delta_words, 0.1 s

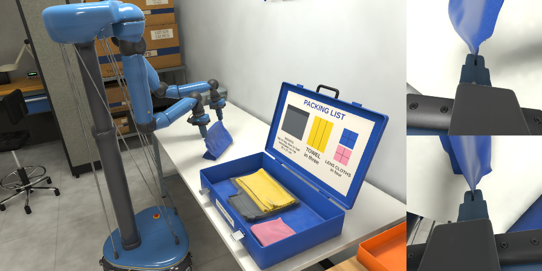R -42 692 1448, 16 99 -2, 90 -15 -40, 2. L 63 691 1690, 17 99 -2, -90 16 40, 2. Base. Camera 850, -3 43 90, 100 7 0

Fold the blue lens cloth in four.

R left 2 up 23 tipnear 1 tipright 5 close 2 L right 1 up 23 tipnear 1 tipright 4 open 2 B500500500
